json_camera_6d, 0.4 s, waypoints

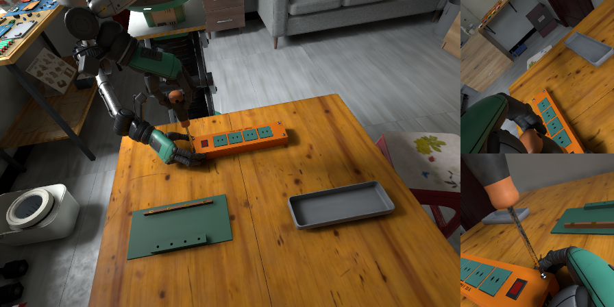R -103 -17 725, 83 6 55, 36 69 -62, 68, tips 15 6 124, 23 91 125, 7 89 125, -10 43 56, -22 42 51. L -123 -117 553, 14 60 79, -98 17 4, 24, tips 14 -27 124, 23 -66 125, 6 -67 126, -10 -43 56, -21 -38 54. Base. Camera 1237, -10 -64 -77
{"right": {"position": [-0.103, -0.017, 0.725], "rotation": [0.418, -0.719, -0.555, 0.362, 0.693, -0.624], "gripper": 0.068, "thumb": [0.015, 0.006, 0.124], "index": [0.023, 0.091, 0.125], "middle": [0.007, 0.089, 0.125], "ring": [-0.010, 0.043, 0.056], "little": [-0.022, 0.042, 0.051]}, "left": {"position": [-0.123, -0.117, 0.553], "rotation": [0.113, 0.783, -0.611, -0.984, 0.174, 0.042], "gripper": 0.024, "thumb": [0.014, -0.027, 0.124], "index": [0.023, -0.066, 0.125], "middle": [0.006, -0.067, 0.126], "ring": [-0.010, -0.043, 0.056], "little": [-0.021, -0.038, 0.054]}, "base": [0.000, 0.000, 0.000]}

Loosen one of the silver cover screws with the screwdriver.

{"right": {"position": [-0.103, -0.017, 0.725], "rotation": [0.418, -0.720, -0.554, 0.367, 0.691, -0.622], "gripper": 0.054, "thumb": [0.017, 0.036, 0.121], "index": [0.022, 0.074, 0.125], "middle": [0.006, 0.073, 0.123], "ring": [-0.010, 0.042, 0.056], "little": [-0.021, 0.040, 0.052]}, "left": {"position": [-0.125, -0.119, 0.554], "rotation": [-0.641, 0.651, -0.406, -0.752, -0.428, 0.502], "gripper": 0.010, "thumb": [0.017, -0.054, 0.115], "index": [0.022, -0.054, 0.121], "middle": [0.006, -0.052, 0.120], "ring": [-0.010, -0.043, 0.056], "little": [-0.020, -0.038, 0.054]}, "base": [0.000, 0.000, 0.000]}
